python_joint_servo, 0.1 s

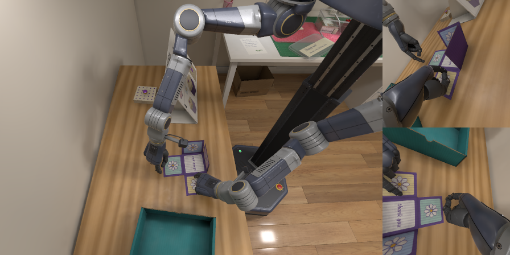R joints 30 83 -132 56 108 -42 5, 546 -249 58, -43 -14 -89, 85 28 -45, 0, tips 32 78 94, 29 110 122, 5 41 64, -10 38 59, -22 38 55. L joints -46 34 52 54 12 -70 -83, 490 -54 8, 1 -3 -100, -21 98 -3, 0, tips 33 -78 95, 29 -109 122, 5 -41 64, -10 -38 59, -22 -38 54. Torso joints 669. Base. Camera 724 73 788, -40 -41 -82, -76 65 5
right.servo_j([0.515, 1.449, -2.300, 0.982, 1.892, -0.724, 0.090])
right.gripper.move(0.000)
right.move_thumb(0.032, 0.078, 0.094)
right.move_index(0.029, 0.110, 0.122)
right.move_middle(0.005, 0.041, 0.064)
right.move_ring(-0.010, 0.038, 0.059)
right.move_little(-0.022, 0.038, 0.055)
left.servo_j([-0.800, 0.599, 0.900, 0.948, 0.216, -1.222, -1.454])
left.gripper.move(0.000)
left.move_thumb(0.033, -0.078, 0.095)
left.move_index(0.029, -0.109, 0.122)
left.move_middle(0.005, -0.041, 0.064)
left.move_ring(-0.010, -0.038, 0.059)
left.move_little(-0.022, -0.038, 0.054)
torso.move(0.669)
base.move(0.000, 0.000, 0.000)

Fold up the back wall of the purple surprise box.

right.servo_j([0.509, 1.429, -2.294, 0.957, 1.890, -0.725, 0.074])
right.move_thumb(0.033, 0.078, 0.095)
right.move_little(-0.021, 0.037, 0.055)
left.servo_j([-0.800, 0.598, 0.893, 0.938, 0.193, -1.215, -1.445])
left.move_index(0.029, -0.100, 0.125)
left.move_middle(0.006, -0.040, 0.065)
